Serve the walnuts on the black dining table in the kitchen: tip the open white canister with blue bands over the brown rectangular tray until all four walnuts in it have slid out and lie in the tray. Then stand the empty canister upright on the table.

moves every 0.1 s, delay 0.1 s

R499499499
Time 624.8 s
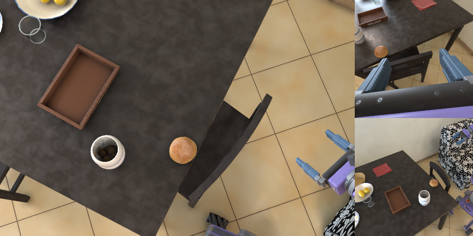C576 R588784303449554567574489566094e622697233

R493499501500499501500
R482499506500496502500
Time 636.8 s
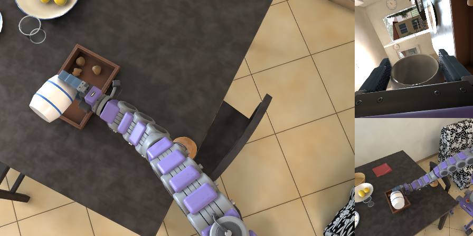C576 R411834364415499553497600497091e497801293

R501491496526497485500
R503487493517493490500
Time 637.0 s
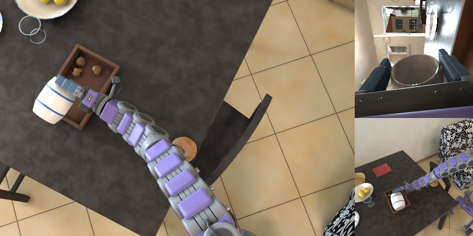C576 R411834364415499552513597522091e496801291

R506483488513491492500
R509484484513491492500
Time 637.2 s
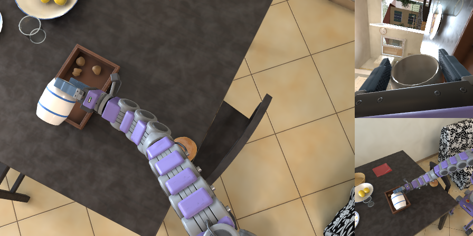C576 R412831363412500547518592534091e497798293

R510485479514491493500
R513485477514490494500
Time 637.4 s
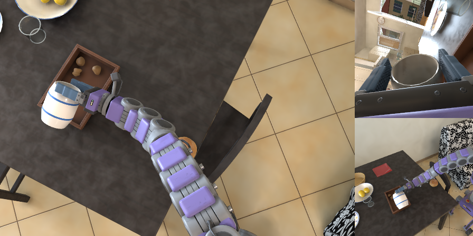C576 R414828359409501541521587545091e499792294

R514488473514490493500
R516486472514490494500
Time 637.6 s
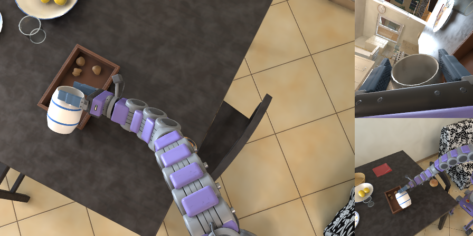C576 R417826354406501535522580556091e501786295

R517489468514490495500
R517489467515490496500
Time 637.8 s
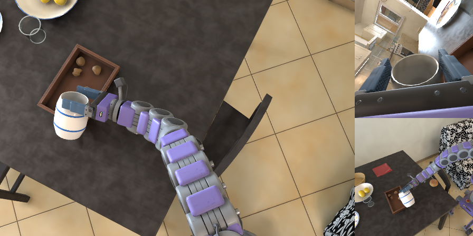C576 R420824347404503529522572566091e505780295

R518492467515490496500
R519492466515489496500
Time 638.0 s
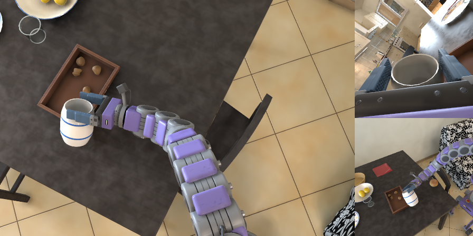C576 R424822340403503522519563575091e509775296

R519492467515489497500
R520495467515489497500
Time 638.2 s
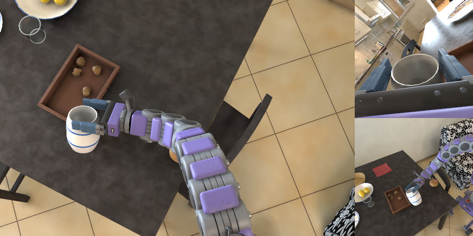C576 R428821333401504515515553583091e514771296

R518494468516489498500
R518496469516489499500
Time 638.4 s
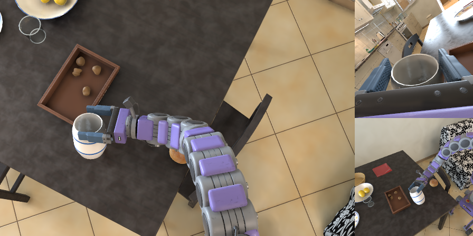C576 R432820326401505508510542590091e519768297

R517501472515490499500
R515504475515490499500
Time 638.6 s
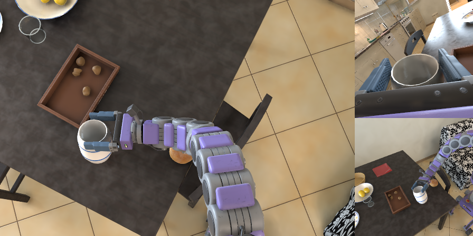C576 R436820320400506502503531595091e523766297

R512509478516489500500e507509501
R511515482516489500500e502515501
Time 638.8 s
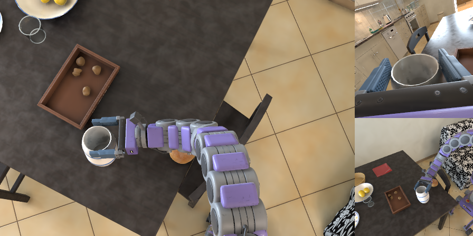C576 R439821315400507495496520598091e526766298

R508523487513491500500
R505526489510493501500
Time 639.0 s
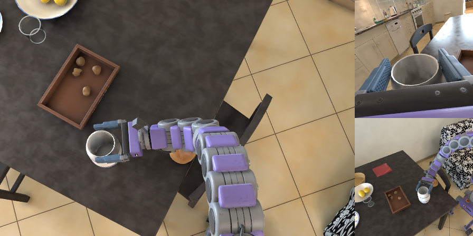C576 R441826312401508488488508599091e527769298

R502523494506496501500
R502517498503499500500
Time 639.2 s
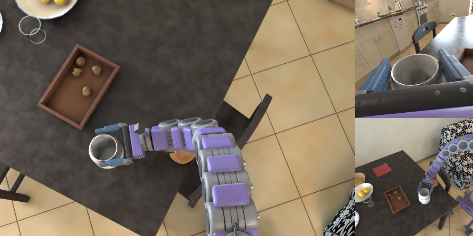C576 R442832310402508484484501599091e525775298

R501510498
R500504498
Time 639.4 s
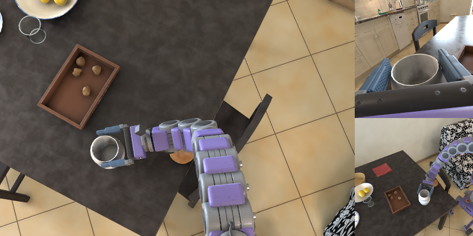C576 R442836310402508483483500599091e524779298

R500501499
R501499499
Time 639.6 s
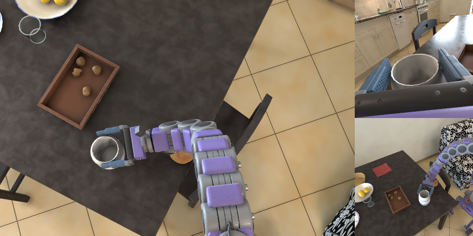C576 R442837310402508483483500599091e523780298

hold
hold
R501498499500500500510
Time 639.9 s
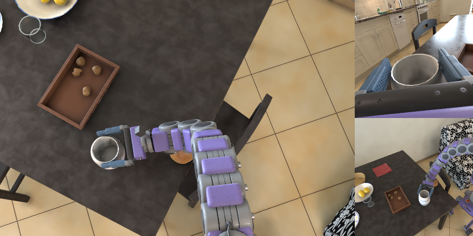C576 R442837310402508483483500599091e523780298

hold
R501496499
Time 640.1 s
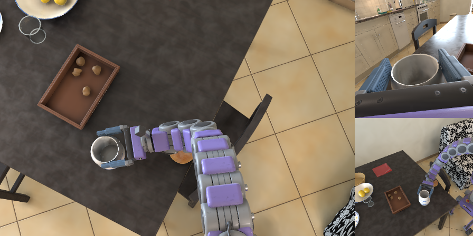C576 R442837310402508483483500599091e523780298

R505489499
R511480500
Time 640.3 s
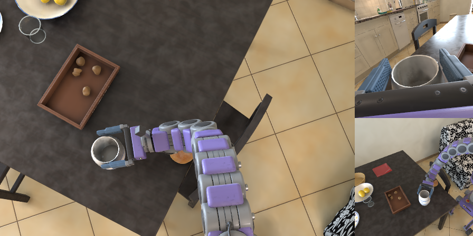C576 R442837310402508483483500599094e524780298

R520471502501500497500
R527468504502499493500
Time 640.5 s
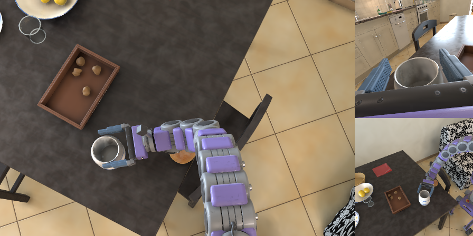C576 R444833310402508484484500599094e527776299

R533467505502499489500
R535469504502499487500
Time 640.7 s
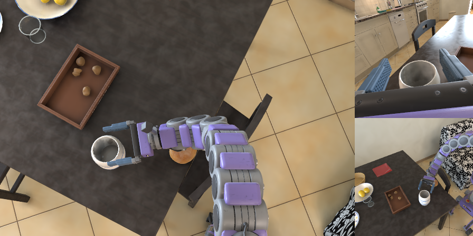C576 R450826311402513484484500599094e534767300

R537470506503499486500
R537473505503499486500
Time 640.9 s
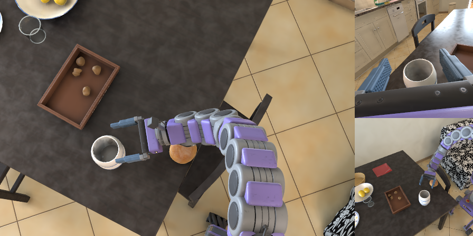C576 R457820312404522484484500599094e542755301

R524483504502500490500
R509494500
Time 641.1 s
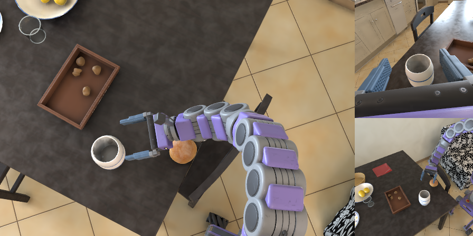C576 R465814314407532485484500599094e550744300

hold
hold
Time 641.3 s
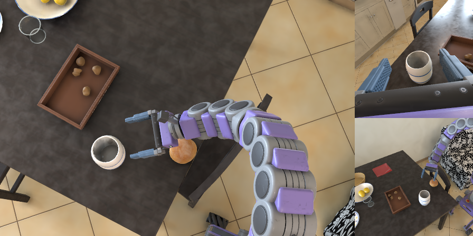C576 R467813314408536485484500599094e551741300

hold
hold
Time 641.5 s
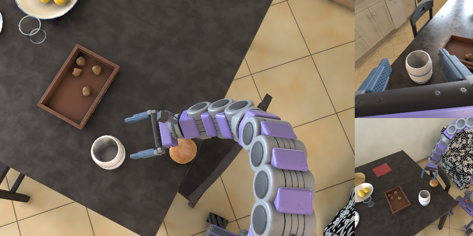C576 R467813314408536485484500599094e551741300

hold
hold
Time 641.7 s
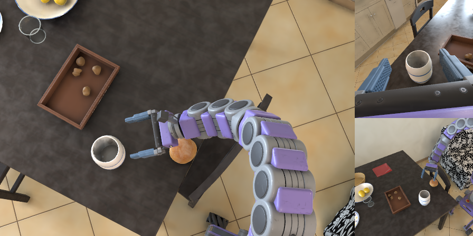C576 R467813314408536485484500599094e551741300

hold
hold
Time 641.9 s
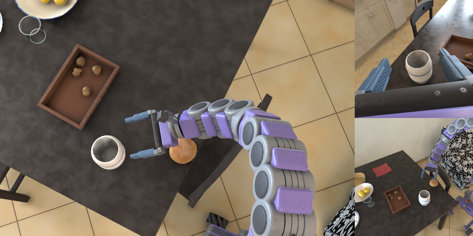C576 R467813314408536485484500599094e551741300

hold
hold
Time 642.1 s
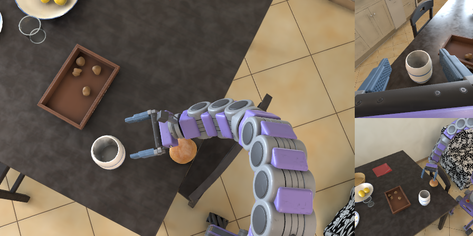C576 R467813314408536485484500599094e551741300

done
